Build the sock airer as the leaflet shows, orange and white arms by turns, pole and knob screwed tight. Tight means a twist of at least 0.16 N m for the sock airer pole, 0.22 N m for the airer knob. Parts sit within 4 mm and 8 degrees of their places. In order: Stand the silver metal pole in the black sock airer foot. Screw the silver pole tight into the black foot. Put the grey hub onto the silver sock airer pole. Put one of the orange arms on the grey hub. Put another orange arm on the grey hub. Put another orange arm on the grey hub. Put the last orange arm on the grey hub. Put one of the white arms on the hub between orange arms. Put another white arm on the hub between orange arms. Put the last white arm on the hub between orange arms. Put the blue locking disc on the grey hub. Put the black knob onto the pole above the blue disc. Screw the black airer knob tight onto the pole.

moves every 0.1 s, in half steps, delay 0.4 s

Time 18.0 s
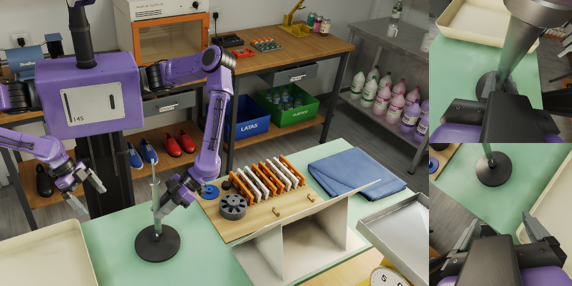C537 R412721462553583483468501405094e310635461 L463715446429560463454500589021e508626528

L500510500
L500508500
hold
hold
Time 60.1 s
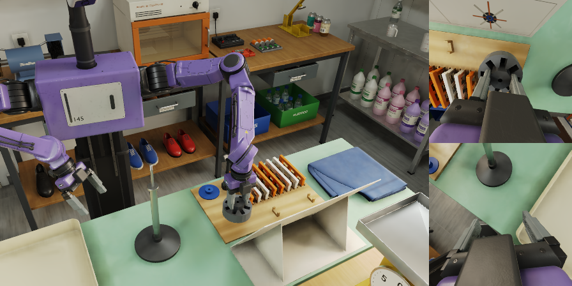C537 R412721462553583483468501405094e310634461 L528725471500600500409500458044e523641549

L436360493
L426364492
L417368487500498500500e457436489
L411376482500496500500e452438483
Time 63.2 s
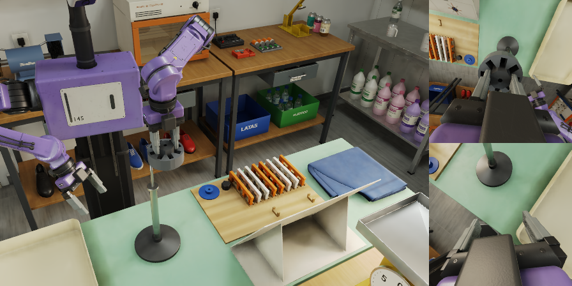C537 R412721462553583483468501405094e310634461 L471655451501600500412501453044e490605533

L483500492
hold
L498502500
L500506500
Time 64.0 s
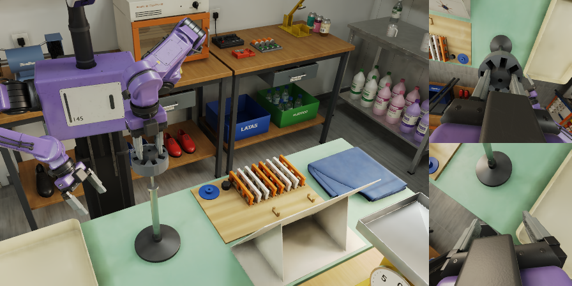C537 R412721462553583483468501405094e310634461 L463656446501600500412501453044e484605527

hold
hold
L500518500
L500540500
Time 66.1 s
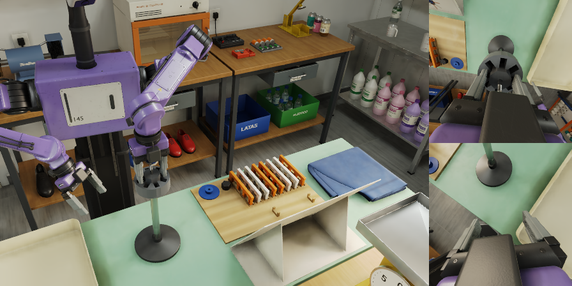C537 R412721462553583483468501405094e310634461 L463677446500600500411501454058e489610525

L633464555e557508563
L640504562e569522568
L635530569502500500466e572532574
L622552580e573540583
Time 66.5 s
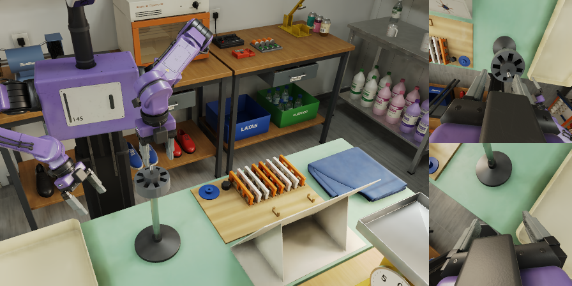C537 R412721462553583483468501405094e310634461 L468663449500600500411500454058e490607531

L607568588e572550591
L590582597e570560596
L577592601e567576600
L565600606e571610601
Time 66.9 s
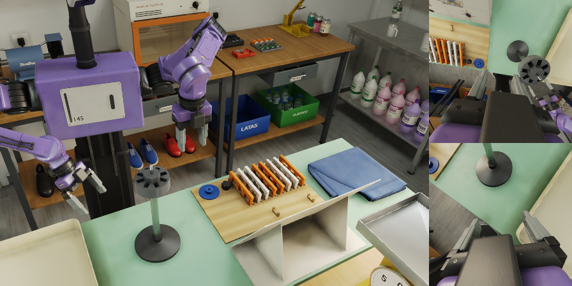C537 R412721462553583483468501405094e310634461 L493658460500600500411500454037e502609543

L553604606e570648598
L545608606e558680597
L541610603e534686592
L539614603
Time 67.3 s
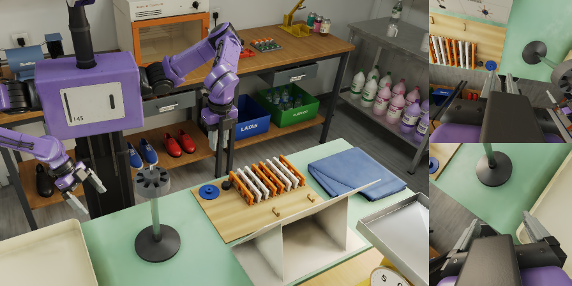C537 R412721462553583483468501405094e310634461 L511671476500600500411500454024e515620560

L535618600
L530622592
L527622583
L521614567e447610557
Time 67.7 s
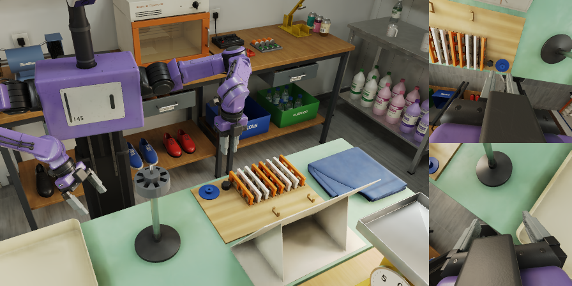C537 R412721462553583483468501405094e310634461 L520690494499600499411499454024e526649577

L517600550
L509582531
L506566519
L501550510
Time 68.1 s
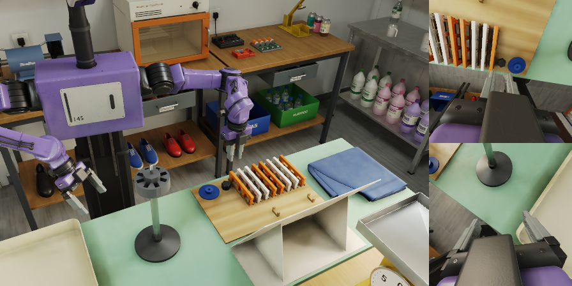C537 R412721462553583483468501405094e310634461 L526711510500600499411499454024e521676592

L501536506e483528504
L500522502
hold
hold
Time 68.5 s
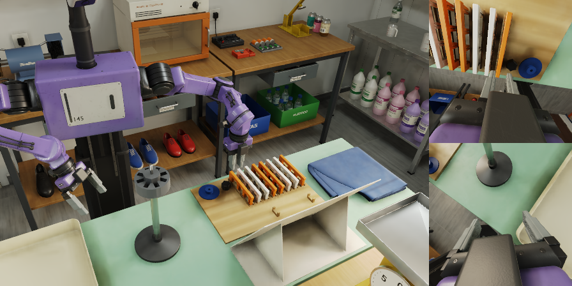C537 R412721462553583483468501405094e310634461 L528725517500600500411500454024e513688598

hold
hold
hold
hold
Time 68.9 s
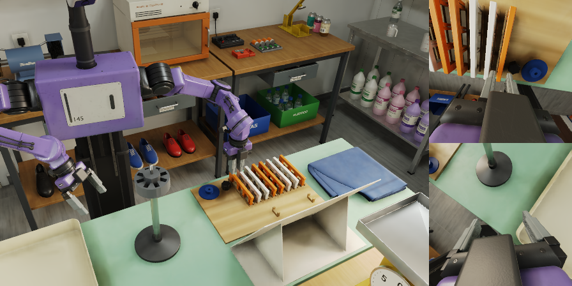C537 R412721462553583483468501405094e310634461 L529731518500600500411500454024e511692598

L500522502
L500542502
L500552502
L500544500e482528500
L500528500
L500512500498500500476
hold
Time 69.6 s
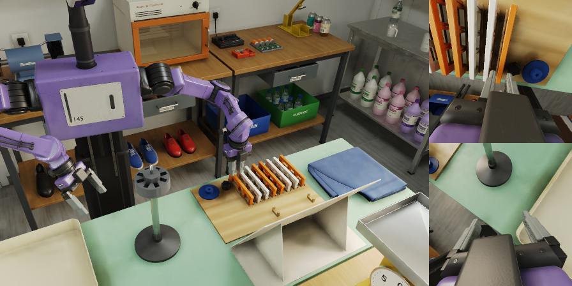C537 R412721462553583483468501405094e310634461 L529734518500600501411500454024e510693598

hold
hold
L500492500
L500456496
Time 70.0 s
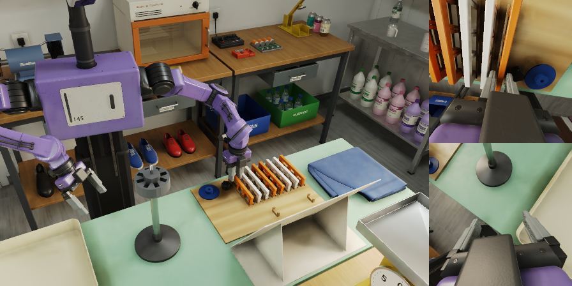C537 R412721462553583483468501405094e310634461 L529741518500600500411500454016e508697598

L501412490e537446492
L502372480500496500500e554418482
L505354470502490500500e562402469
L507348456502472500500e565382455
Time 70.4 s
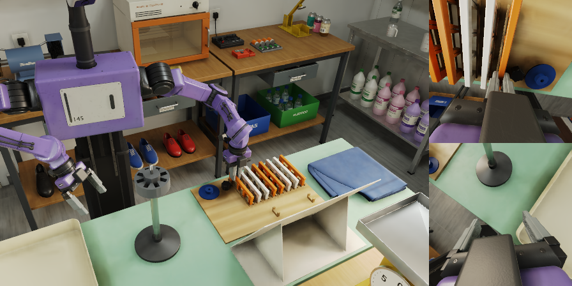C537 R412721462553583483468501405094e310634461 L529740518500600500411500454011e508697598

L510350443500456500500e559376442
L511354433500442500500
L512358425500440500500
L511362419498438500500
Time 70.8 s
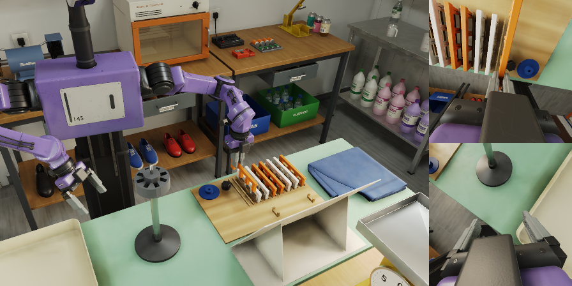C537 R412721462553583483468501405094e310634461 L529718514500600500413500451011e515685596

L508366412498438500500
L496370407498438500500
L482376405498438500500
L458386403498440500500
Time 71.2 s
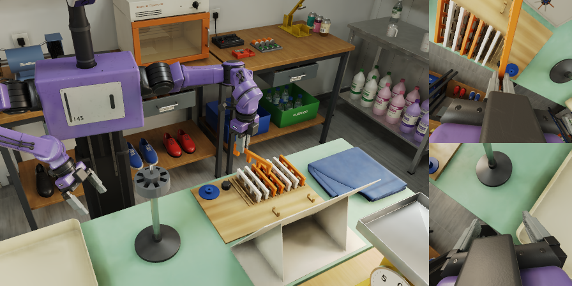C537 R412721462553583483468500405094e310634461 L532693503500600501434501425011e525662585

L436398404498440498500e452394410
L410416407498440498500e445408415
L389436413498438500500e440420423
L372458423498438500500e437428433
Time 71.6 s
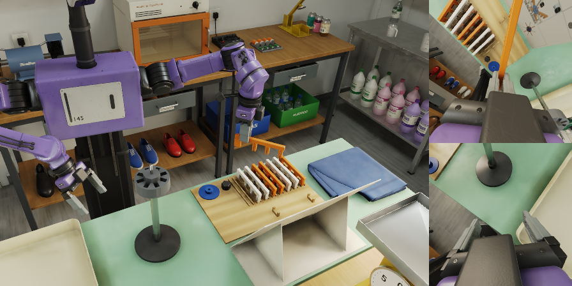C537 R412721462553583483468500405094e310634461 L531672488500600501463501407011e524638569

L363474430498438500500e434436440
L358492438500440500500e432444442
L360504440500442500500e424446445
L377520448500458502500e425456451
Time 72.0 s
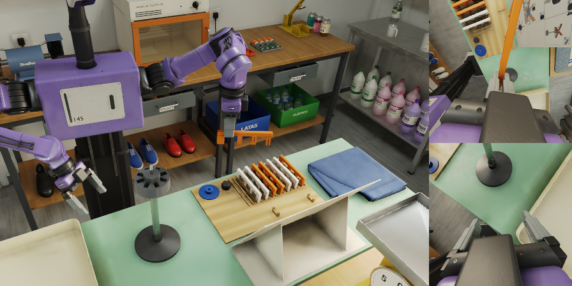C537 R412721462553583483468500405094e310634461 L514655470500600500505500400011e514620553

L400532455498476500500e432466460
L431540468498490502500e451478470
L456544479
L479542490
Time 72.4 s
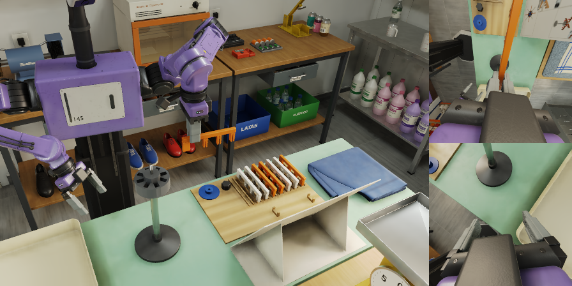C537 R412721462553583483468500405094e310634461 L489653459501600501540501408011e502609542

L491536495
L496524498
hold
hold
